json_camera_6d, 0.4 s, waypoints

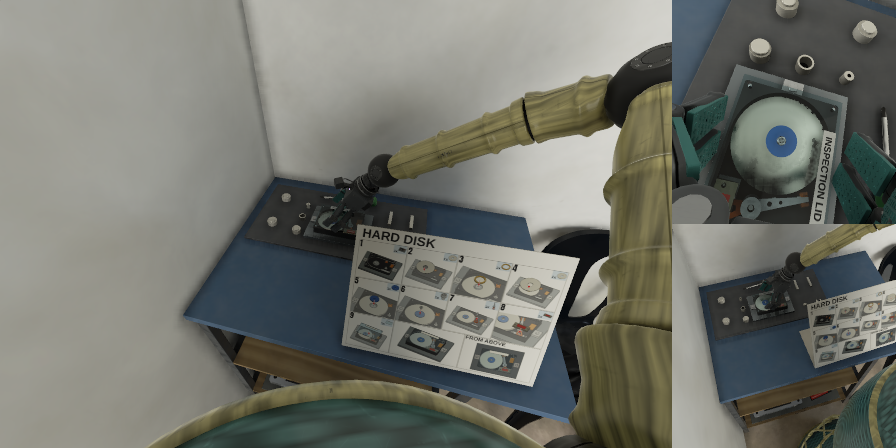R -3 -31 915, -56 46 69, 26 -69 68, 101. Base. Head -8 46. Camera 701, 0 -70 -72
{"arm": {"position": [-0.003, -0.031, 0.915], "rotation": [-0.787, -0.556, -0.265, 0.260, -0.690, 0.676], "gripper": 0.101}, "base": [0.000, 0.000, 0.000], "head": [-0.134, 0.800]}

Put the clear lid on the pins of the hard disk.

{"arm": {"position": [-0.003, -0.029, 0.919], "rotation": [-0.786, -0.557, -0.267, 0.259, -0.690, 0.676], "gripper": 0.095}, "base": [0.000, 0.000, 0.000], "head": [-0.134, 0.800]}
